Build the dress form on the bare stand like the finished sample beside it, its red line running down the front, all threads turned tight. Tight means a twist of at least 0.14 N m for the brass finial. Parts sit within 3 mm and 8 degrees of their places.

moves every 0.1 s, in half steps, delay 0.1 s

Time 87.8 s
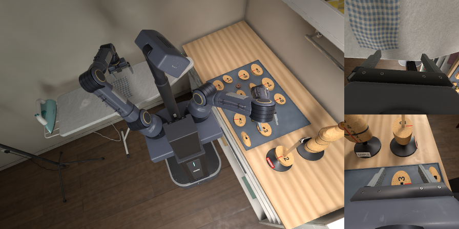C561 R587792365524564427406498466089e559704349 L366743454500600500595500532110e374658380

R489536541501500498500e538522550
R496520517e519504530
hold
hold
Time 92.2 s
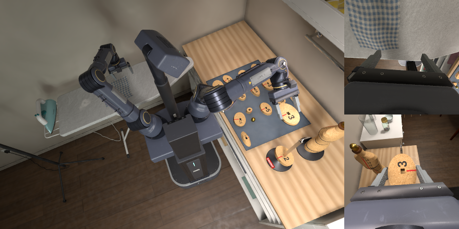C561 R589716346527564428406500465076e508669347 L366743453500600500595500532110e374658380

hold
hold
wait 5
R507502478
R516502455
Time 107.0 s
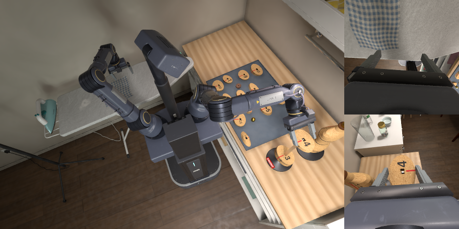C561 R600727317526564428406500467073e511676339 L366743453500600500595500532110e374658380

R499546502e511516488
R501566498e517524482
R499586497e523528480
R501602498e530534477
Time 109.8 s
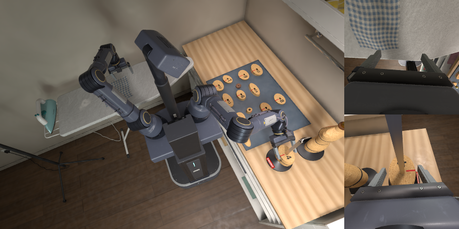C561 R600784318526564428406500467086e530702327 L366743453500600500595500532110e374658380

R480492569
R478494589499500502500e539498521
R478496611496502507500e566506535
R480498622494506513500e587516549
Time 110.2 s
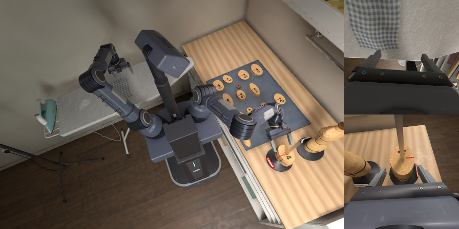C561 R596783330526564428406500466086e534701330 L366743453500600500595500532110e374658380

R485500625493506514500
R488504627494504515500e599498593
R494508626499504512500e589480611
R497508629504502505500e575480614
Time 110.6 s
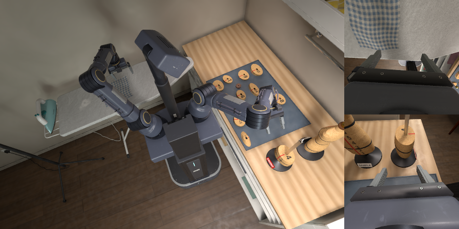C561 R593783356518563424405489469081e553702344 L366743453500600500595500532110e374658380

R499514630506498499500e565498604
R500520628506496494500e557508601
R504528626508494488500e553522601
R505534617506492485500e546528604
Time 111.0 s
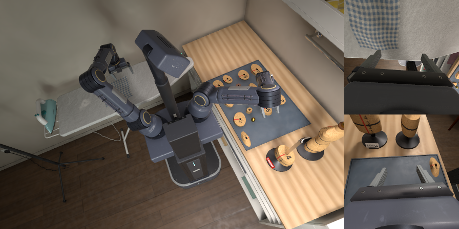C561 R593787384518565426406490468081e568701367 L366743453500600500595500532110e374658380

R504544604502494487500e541538603
R504548587501496491500e534548586
R502544564
R502532540
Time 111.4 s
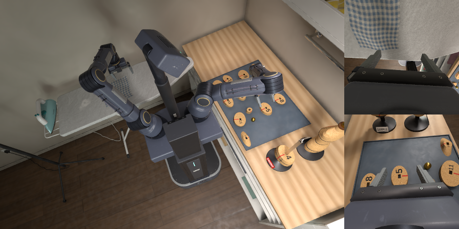C561 R594795406527564428406499465081e576709387 L366743454500600500595500532110e374658380

R500516517
hold
hold
hold
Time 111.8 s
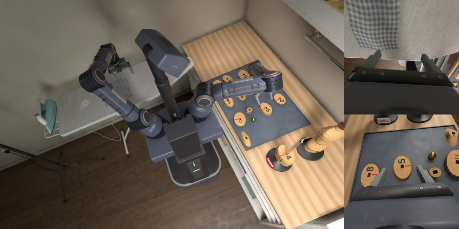C561 R594800412527564428407500464081e578714392 L366743454500600500595500532110e374658380

R498498499
hold
R497498498
R498498496
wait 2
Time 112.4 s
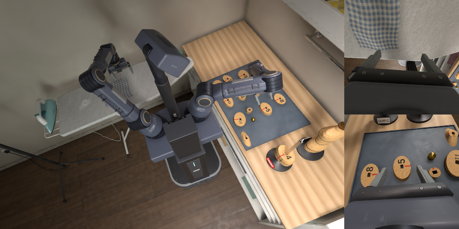C561 R594800411527564429407500464081e578714392 L366743454500600500595500532110e374658380

hold
R503508488
R508520474500498500500
R512532465
R512540465500496500500
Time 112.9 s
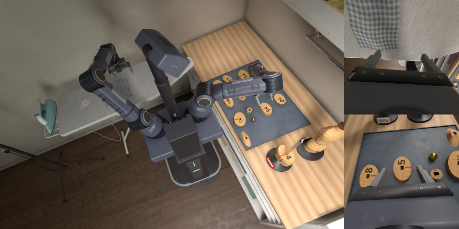C561 R595802409527564429407500464081e579715390 L366743454500600500595500532110e374658380

R511540473
R506532485
R500520493
hold
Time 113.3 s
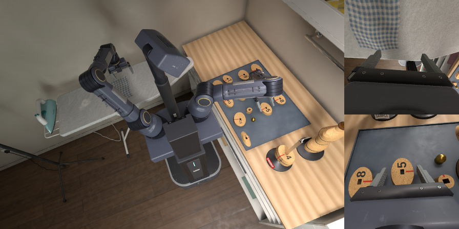C561 R597810404529564429407499462081e579719388 L366743454500600500595500532110e374658380

hold
R498498499501500498481
hold
hold
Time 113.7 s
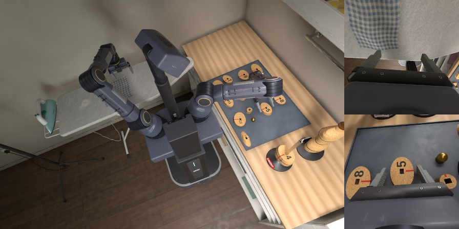C561 R597811404529564429407500462081e579720388 L366743454500600500595500532110e374658380

hold
hold
hold
hold
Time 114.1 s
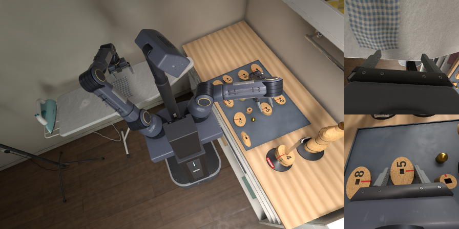C561 R597811404529564429407500462067e579720388 L366743454500600500595500532110e374658380

hold
R499478497
R499456494
R499426487
R499406477502500501500
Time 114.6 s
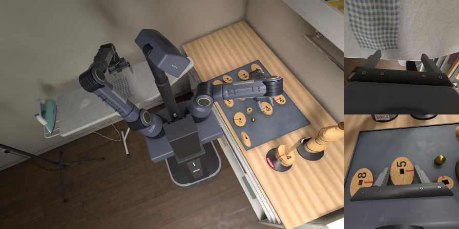C561 R597807403529564429407500462067e579716387 L366743454500600500595500532110e374658380

R500390461508500503500
R497388447512500503500e429386433
R496388435511502505500e412388431
R496394427509502508500e402396441
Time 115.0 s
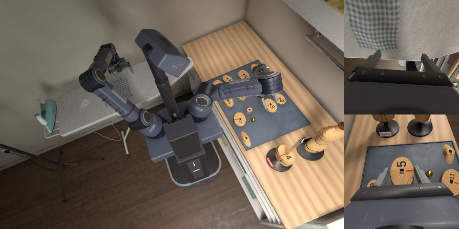C561 R597785396528568433408501462067e568695377 L366743454500600500595500532110e374658380

R493394421503502509500e399406453
R491396417496504509500e403422465
R491398414490506508500e408438476
R490396411488506507500e411448478
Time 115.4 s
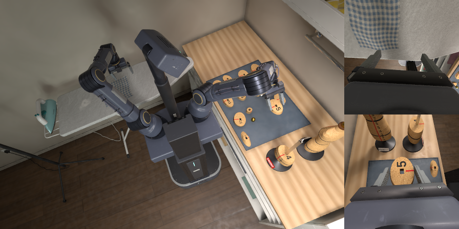C561 R596764381523572435407496463067e548675366 L366743453500600500595500532110e374658380

R489396413487504501500e411460474
R488396414489502495500e411472464
R487396416492502490500e407486452
R486394418497500486500e407496444
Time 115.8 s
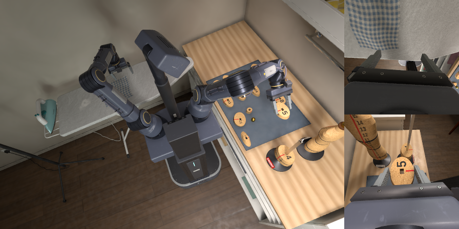C561 R594742363521567429406492466067e529667360 L366743453500600500595500532110e374658380

R484402424499500487500e415504447
R484416434498500492500e430508460
R487438448499502494500e450510474
R491460463499502497500
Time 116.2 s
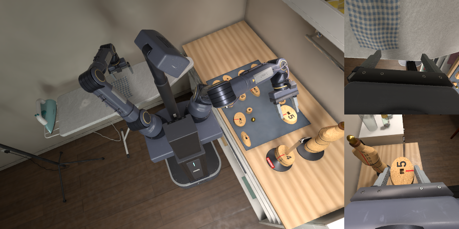C561 R591722348526565428406499465067e511667350 L366743453500600500595500532110e374658380

R495480479
hold
hold
R500500500
